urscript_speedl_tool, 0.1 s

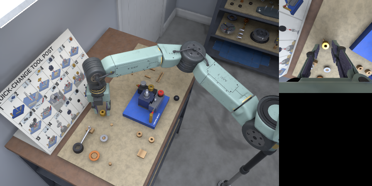R -148 855 545, 0 100 0, 100 0 7, 37. Base. Camera 906, 1 80 60, 100 -1 0

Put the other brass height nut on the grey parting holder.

speedl(in_tool([-0.001, -0.001, 0.017, 0.00, 0.00, 0.00]), a=5)
rq_move(176)
set_base([0.000, 0.000, 0.00])
